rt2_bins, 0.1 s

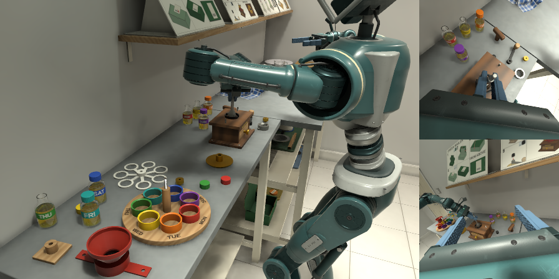R 354 -322 357, 70 71 -7, 71 -70 -4, 110. L 467 7 167, 43 -48 -76, -74 -67 0, 11. Base. Camera -213 1036 547, 55 -72 -42, -79 -61 1

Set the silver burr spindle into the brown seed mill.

0 128 128 128 128 128 128 0 128 128 125 128 128 128 255 128 128 128
